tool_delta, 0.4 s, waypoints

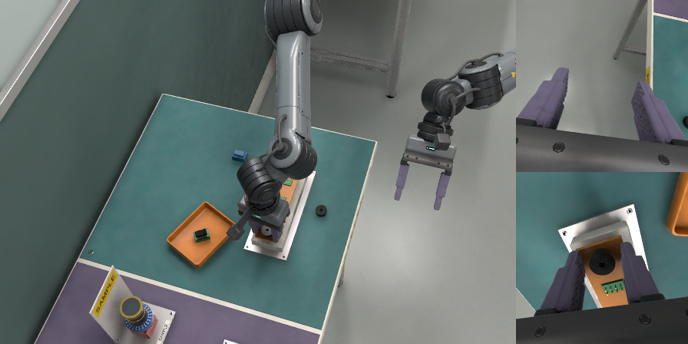R -77 1235 620, 0 100 0, -89 1 45, 40. L 236 1153 639, -24 66 -71, -95 0 32, 68. Base. Camera 1302, -7 85 53, 100 8 0

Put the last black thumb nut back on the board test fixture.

R500500487500500501500 L500501500500500502500 B500500500
